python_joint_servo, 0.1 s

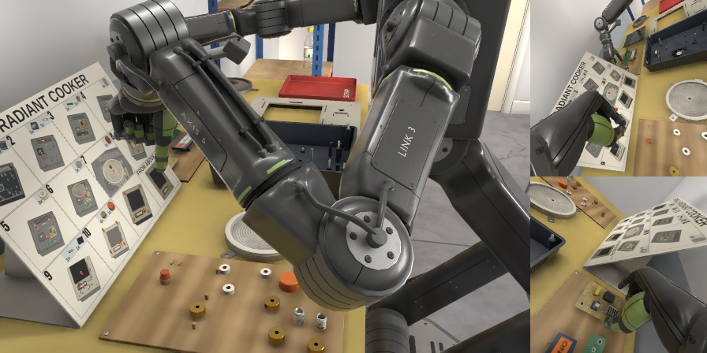R joints 77 20 -82 54 111 -66 -63, 580 -59 73, 0 0 -100, 3 100 0, 41, tips 15 8 125, 15 85 126, 6 44 74, -10 40 66, -22 39 60. L joints 23 61 3 118 92 -91 -21, 389 302 208, 1 -2 -100, -58 82 -2, 0, tips 14 -39 123, 19 -49 125, 6 -44 68, -10 -41 61, -21 -40 55. Torso joints 353. Base. Camera 130 866 506, 17 -86 -47, -98 -19 0
right.servo_j([1.336, 0.356, -1.430, 0.949, 1.931, -1.146, -1.108])
right.gripper.move(0.041)
right.move_thumb(0.015, 0.008, 0.125)
right.move_index(0.015, 0.085, 0.126)
right.move_middle(0.006, 0.044, 0.074)
right.move_ring(-0.010, 0.040, 0.066)
right.move_little(-0.022, 0.039, 0.060)
left.servo_j([0.406, 1.060, 0.053, 2.064, 1.603, -1.590, -0.358])
left.gripper.move(0.000)
left.move_thumb(0.014, -0.039, 0.123)
left.move_index(0.019, -0.049, 0.125)
left.move_middle(0.006, -0.044, 0.068)
left.move_ring(-0.010, -0.041, 0.061)
left.move_little(-0.021, -0.040, 0.055)
torso.move(0.353)
base.move(0.000, 0.000, 0.000)

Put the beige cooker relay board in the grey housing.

right.servo_j([1.317, 0.283, -1.418, 0.829, 1.932, -1.158, -1.188])
right.move_little(-0.021, 0.039, 0.060)
left.servo_j([0.345, 1.075, 0.099, 2.030, 1.644, -1.607, -0.449])
left.move_thumb(0.015, -0.042, 0.122)
left.move_index(0.018, -0.051, 0.125)
left.move_middle(0.006, -0.044, 0.069)
left.move_little(-0.021, -0.041, 0.055)
